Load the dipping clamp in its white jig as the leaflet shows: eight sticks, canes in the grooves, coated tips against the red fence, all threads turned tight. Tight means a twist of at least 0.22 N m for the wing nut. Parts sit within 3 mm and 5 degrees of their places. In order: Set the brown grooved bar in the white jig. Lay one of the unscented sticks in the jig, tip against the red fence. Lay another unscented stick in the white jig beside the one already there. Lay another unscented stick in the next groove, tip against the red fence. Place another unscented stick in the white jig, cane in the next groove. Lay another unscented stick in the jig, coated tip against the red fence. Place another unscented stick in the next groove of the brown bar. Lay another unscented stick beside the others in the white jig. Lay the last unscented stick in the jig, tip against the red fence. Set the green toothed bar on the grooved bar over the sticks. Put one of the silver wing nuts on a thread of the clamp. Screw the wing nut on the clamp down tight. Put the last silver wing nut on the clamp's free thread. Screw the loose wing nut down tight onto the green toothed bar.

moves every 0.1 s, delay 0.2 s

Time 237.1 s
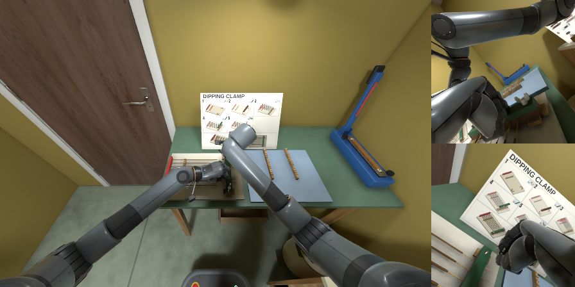C546 R517637371499600502505498600004t517536623i524558624m506555624r487542556e566615268 L513649338558579519426561473000t523457581i524452624m506456575r487460567e412614252 E500546

R492512503498508499500e493483523
R497516501e499487516
R500512500500501500500e499490512
R500506499
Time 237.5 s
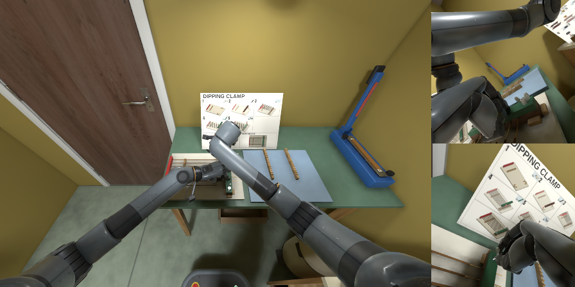C546 R512640374501600497521503598004t517536623i524558624m506555624r487542556e562609277 L513649338558579519426561473000t523457581i524452624m506456575r487460567e412614252 E500546

Rt499508498r500501500
Li500502499
R500501498
Rt501507498i500496499m500497498 Li500501499
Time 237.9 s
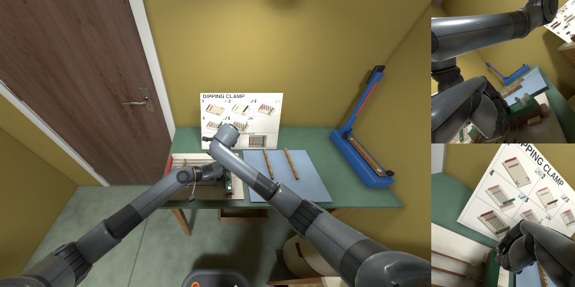C546 R512643374501600497521503598004t516536623i524558624m506555625r486543556e563608278 L512649338558579519426561473000t523457581i524452624m506456575r487460567e412614252 E500546

Rt501505499m500498499
Rt501501500m500499500r500500501 Li500500499
Rt501502500i500499500m500499500
Rt500498501i500501501m500499501r500497510 Li500500499
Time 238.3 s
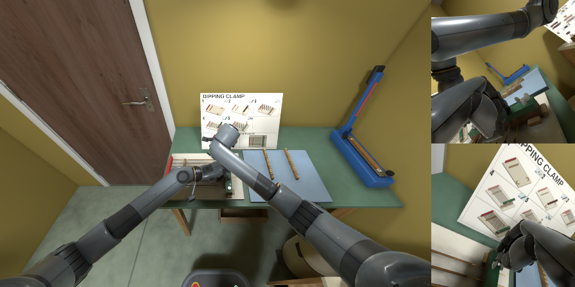C546 R512643374501600497521503598000t516541622i524554623m506553623r486543557e563608278 L512649338558579519426561473000t523457581i524452624m506456575r487460567e412614252 E500546

Rt500500501i500499501m500499501 Li500499500
Rt500501501i500498501
Rt500501501m500501500
Rt501503499i500498499m500497499 Li500499500
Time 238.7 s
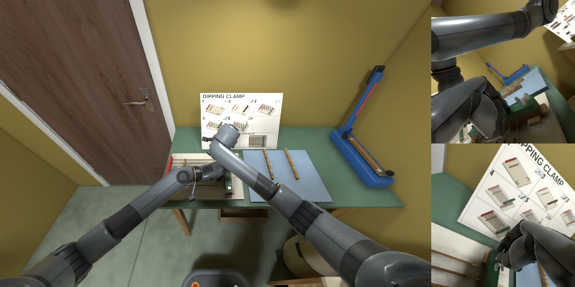C546 R512643374501600497521503598000t516540623i524555624m506552625r487540566e564608278 L512649338558579519426561473000t523457581i524452624m506456575r487460567e412614252 E500546

R501500499t501510497i500495498m500494498r500500498 Li500498500
R501491499t503520492i499490496m500489495r500500497 Li500498500
R500486499t502513495i499493498m500493497r500500497 Li500498500
Rt501504498i500497499m500498499r500500497 Li500498500
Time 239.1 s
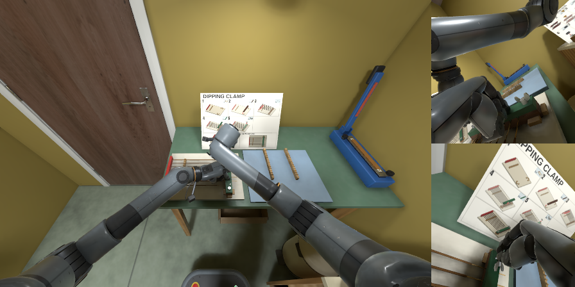C546 R512642374501600497521503598000t517542623i524553624m506550624r487540565e564608278 L512649338558579519426561473000t523457581i524452624m506456575r487460567e412614252 E500546

Rt501501500i500498500m500500499r500500497 Li500498500
Rt500501499i500499499m500500499r500500497 Li500498500
R501500499r500501498 L501500499500500500500i500498500
Ri500499499m500499500 Li500497500
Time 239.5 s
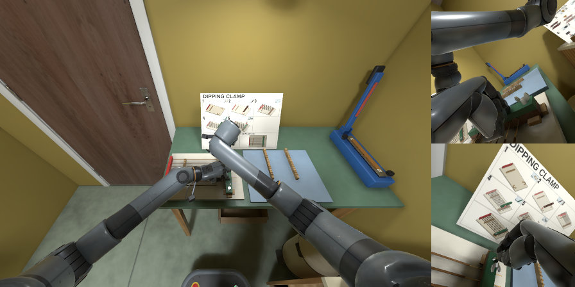C546 R512639374501600497521503598000t517542623i524553625m506550624r487540561e564608278 L512649338558579519426561473000t523456581i524451624m506456575r487460567e412614252 E500546

Rr500501500 Li500497500
R500501498 Li500497500
Rt501503500i500498500r500500501 Li500497500
R500500498 Li500496500
R500495498t500498500i500502500m500504500r500500502
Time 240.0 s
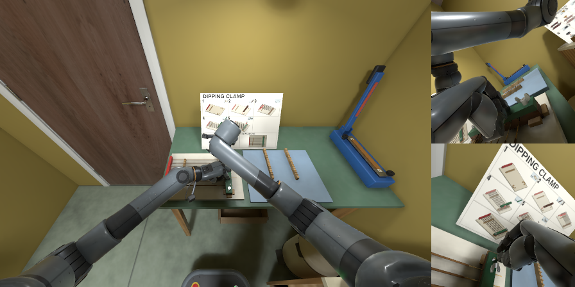C546 R512639374501600497521503598000t517541623i524553624m506550624r487541560e564608278 L513649338558579519426561473000t523456581i524452624m506456575r487460567e412614252 E500546

R500492498t500491501i501510501m500511501r500499504
R500491498t500487500i501509499m500513500r500499505
R500493498i501509500m500511500
R500496499r500500502 Li500496500
